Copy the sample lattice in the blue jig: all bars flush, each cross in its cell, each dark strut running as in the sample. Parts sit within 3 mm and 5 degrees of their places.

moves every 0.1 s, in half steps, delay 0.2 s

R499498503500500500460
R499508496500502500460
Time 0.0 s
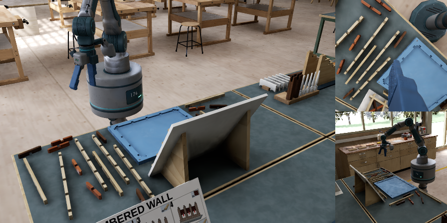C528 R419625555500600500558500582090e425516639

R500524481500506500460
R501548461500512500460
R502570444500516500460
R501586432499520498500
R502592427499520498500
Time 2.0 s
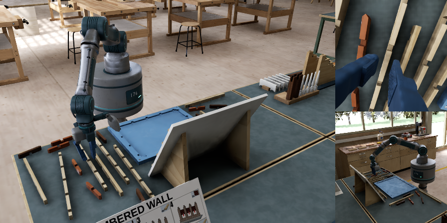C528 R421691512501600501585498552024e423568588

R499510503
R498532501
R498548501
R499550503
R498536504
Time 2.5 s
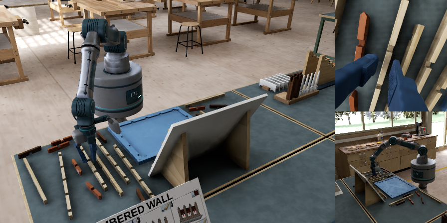C528 R421697512501600501585498552024e423573586

R496518501497500499500
hold
hold
hold
R499498503500500500476
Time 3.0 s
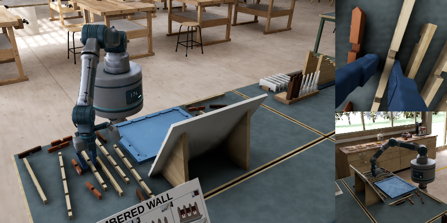C528 R420703511502600500585499552024e422576585

hold
hold
hold
hold
hold
hold
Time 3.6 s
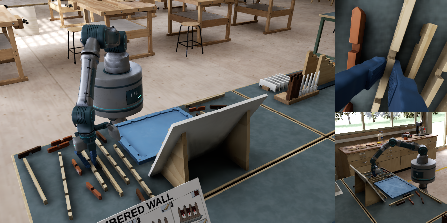C528 R420703512502600500585499552011e422577584

hold
R499494503
R501492504
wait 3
R499474503
R501448504
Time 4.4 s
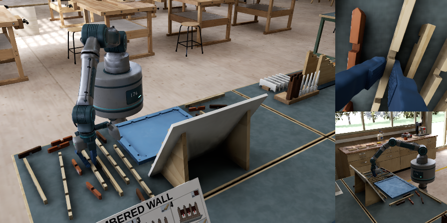C528 R420703512502600500585499552011e422576585

R505430511500504500500
R514432522500510500500
R537446545500526500500
R558464567500540500500
R572482585501548502500
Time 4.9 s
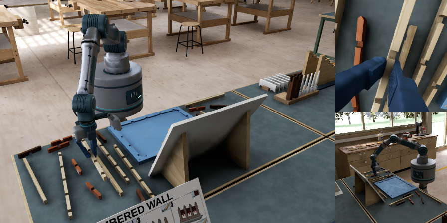C528 R426688518502600499592499540011e425563590

R576492591502552499500
R577496593502554499500
R577496593502554499500
R577496593502552499500
R576498591502554499500
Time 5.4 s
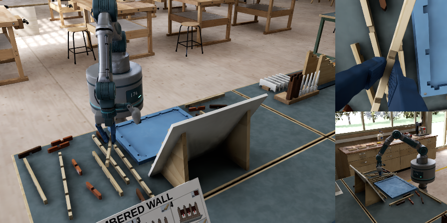C528 R444687539501600499600499498011e436548600

R576498591502554499500
R577498593502554499500
R577496593499554498500
R577496593499554498500
R576498591501552497500
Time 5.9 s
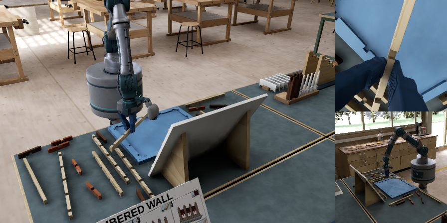C528 R466687565500600498585498447011e449539609

R573498586502550499500
R564500576502544499500
R552500562502536499500
R537502545501526497500
R523504528501516497500
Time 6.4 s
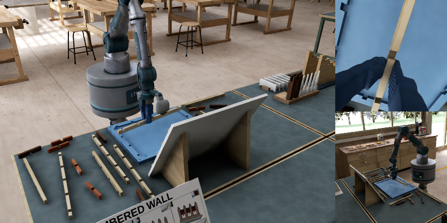C528 R481687583500600498559498420011e462536618

R511502514
R502500506500502500500
hold
hold
R497516502
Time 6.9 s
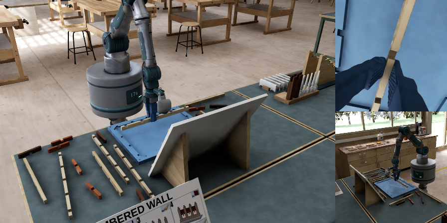C528 R484688586501600498553498415011e464536620

R494536502499500498500
R496540501
R498530501
R499520503
R499514503
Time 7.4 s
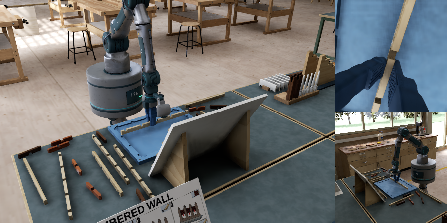C528 R484696586501600498553497415011e466541615

R499510503
R499510503
R499508503
R499506503498500501500
R499502503
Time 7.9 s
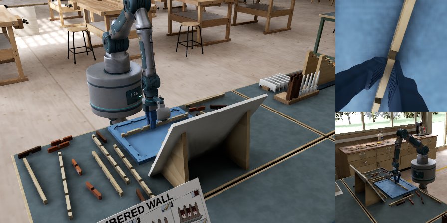C528 R484700586502600498553497415011e467544613

hold
hold
hold
hold
hold
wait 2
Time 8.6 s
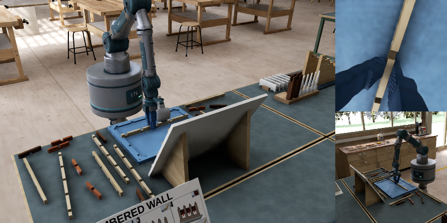C528 R484700586501600497553497415011e468544613

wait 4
R499496503500500500515
R499498503500500500507
hold
R499498503
hold
R501496502
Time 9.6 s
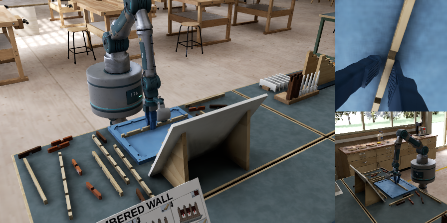C528 R484700586501600497553497415018e468545613

R500494500
R502482499
R500464500
R498450497500502500500
R495446489500508500503
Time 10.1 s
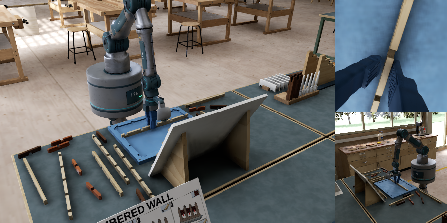C528 R484697586501600497553497415018e467542615

R488456467500520500500
R481470441500536500500
R474484419502548499500
R472492409502554499500
R469496405500556500500
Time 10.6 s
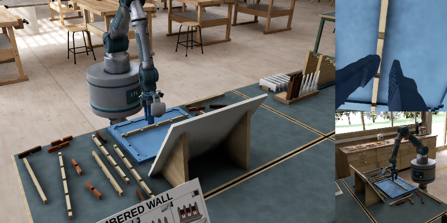C528 R480687574501600497531497405021e460538615

R469496405498558501500
R469496405498558501500
R469496405500556500500
R469498405500556500500
R469498405498556501500
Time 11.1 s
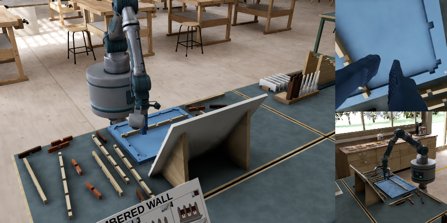C528 R472687546500600499475499403021e453547604

R469498405498556501500
R469496405498556501500
R469498405498556501500
R470500410497554502500
R475502421498548501500
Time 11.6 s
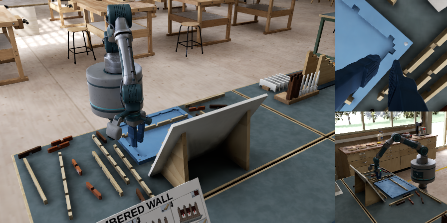C528 R465687523499600500434499425021e448560594

R479506435498540501500
R484512453498528501500
R491518475498516501500
R496514491
hold
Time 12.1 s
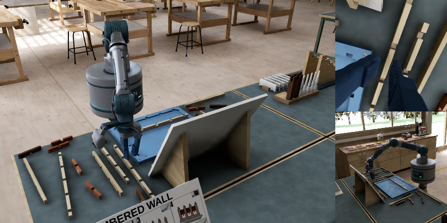C528 R460691507498600500414499450021e445574587

hold
R499500503497500499503
R498518504
R496534505
R496532505
